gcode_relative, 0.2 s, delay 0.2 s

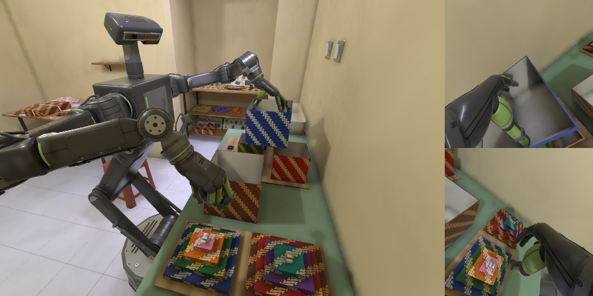R 454 -383 238, -1 0 -100, 100 0 -1, 38, tips 15 20 124, 24 74 126, 6 73 125, -10 40 66, -22 39 60. L 553 121 315, 1 0 -100, -100 5 -1, 96, tips 4 20 118, 21 -106 124, 3 -134 117, -13 -107 122, -28 -104 102. Base. Camera 574 -729 581, -22 85 -47, 97 25 0

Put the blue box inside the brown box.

T1 G91 G1 X0.0 Y0.0 Z0.0 A0.0 B0.0 C0.0 S37.8
T2 G91 G1 X-18.1 Y-42.5 Z4.5
